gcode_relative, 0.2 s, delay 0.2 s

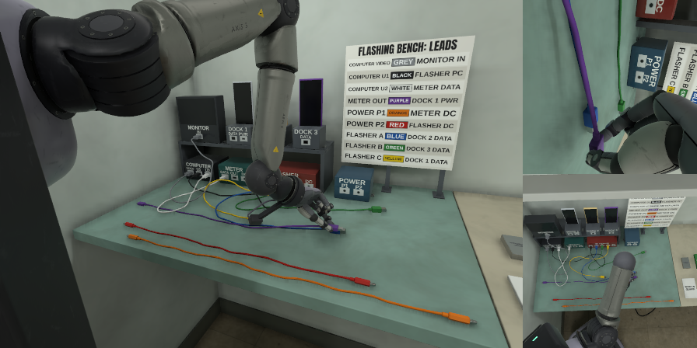R 214 -490 39, -35 -60 -72, 86 -51 0, 4, tips 12 29 104, 13 53 105, 6 38 53, -8 36 47. Base. Camera -330 -268 362, 94 -13 -33, -16 -99 -5

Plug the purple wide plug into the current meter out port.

G91 G1 X11.3 Y-0.1 Z5.4 A0.0 B0.0 C8.2 S0.0
